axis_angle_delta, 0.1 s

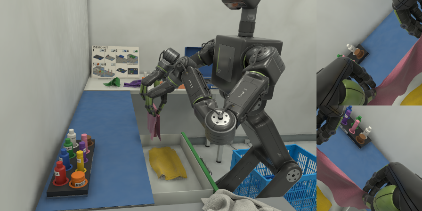R 407 -82 962, -1 0 -100, 97 25 -1, 0, tips 16 43 122, 21 57 125, 4 57 124, -13 53 121, -28 55 109. L 406 82 960, 1 0 -100, -97 23 -1, 0, tips 15 -42 123, 20 -56 125, 4 -56 124, -13 -51 122, -28 -53 110. Base. Camera 584 1055 1321, -18 -93 -32, -98 17 5

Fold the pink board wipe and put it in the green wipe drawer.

right position: 0.0 0.0 0.0; rotation: 0.99 -0.01 -0.10 0.1; thumb: 0.0 0.2 -0.1; index: -0.1 -0.3 -0.2; middle: 0.0 0.0 0.0; ring: 0.0 0.0 0.0; little: 0.0 0.0 0.0
left position: 0.0 0.0 0.0; rotation: 0.91 -0.37 -0.18 0.1; thumb: 0.0 -0.5 -0.1; index: 0.0 0.6 -0.2; middle: 0.0 0.1 0.0; ring: 0.0 0.0 0.0; little: 0.0 0.0 0.0
base: -0.2 3.2 0.0
